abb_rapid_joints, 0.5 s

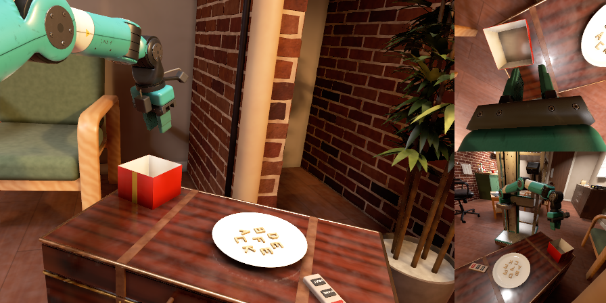R joints -59 61 42 10 59 7, 609 476 709, 22 21 -95, 68 -73 0, 30. Torso joints 386. Camera 503 -353 925, 32 89 -32, 95 -31 9
MoveAbsJ [-59.0,61.2,41.9,9.5,59.3,7.0], vmax, fine, tool0;
g_MoveTo 30.0;
Set_torso [385.7];

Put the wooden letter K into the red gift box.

MoveAbsJ [-59.0,61.4,42.5,9.2,58.5,7.3], vmax, fine, tool0;
Set_torso [349.5];
